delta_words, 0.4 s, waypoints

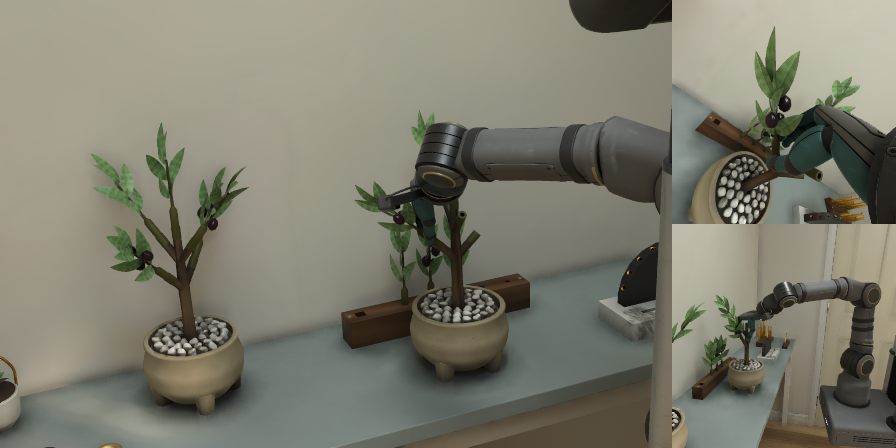R 89 510 1264, 3 97 26, -9 -25 96, 23, tips 12 22 105, 17 57 105, 3 57 105. Base. Camera 728, -3 36 93, 100 7 0

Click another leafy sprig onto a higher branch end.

R right 47 up 94 away 15 tipnear 11 ccw 7 tipleft 12 open 1t500499500i500500500m500500500 B500500500
